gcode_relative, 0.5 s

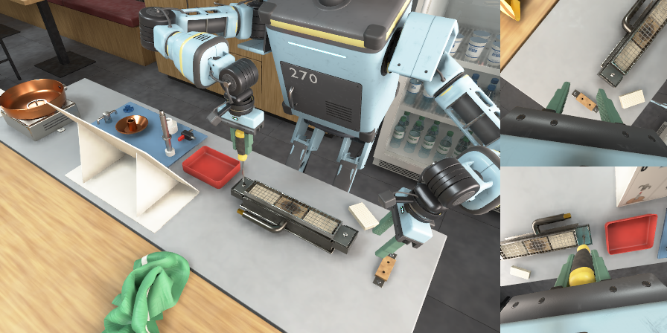R 405 -69 197, 0 1 -100, 3 -100 -1, 29. L 458 344 153, 16 -34 -93, -90 -44 1, 51. Base. Camera 1006 387 802, -60 -43 -67, -57 82 -1

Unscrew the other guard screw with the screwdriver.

T1 G91 G1 X0.5 Y-1.0 Z8.2 A0.3 B0.0 C1.3 S0.3
